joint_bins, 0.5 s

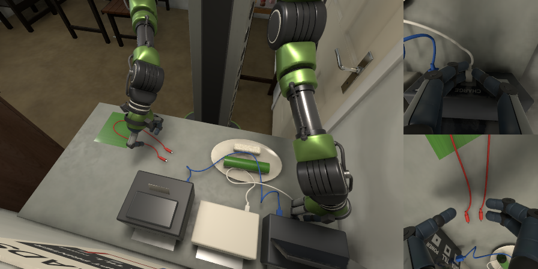R joints -31 -4 85 -32 -53 -125, 441 -55 64, 0 0 -100, -98 18 0, 46, tips 0 -32 130, 12 31 131, -12 31 131. L joints 27 15 58 -39 -60 -94, 489 487 44, 7 -3 -100, -9 100 -4, 5, tips 0 10 145, 12 -11 147, -12 -14 147. Torso joints 816. Base. Camera 701 258 635, -51 -21 -83, -39 92 0

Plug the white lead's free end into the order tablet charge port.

128 127 129 128 128 128 93 128 128 128 128 128 128 128 128 128 128 121 138 129 126 125 0 128 128 128 128 128 128 128 128 128 128 128 128 128
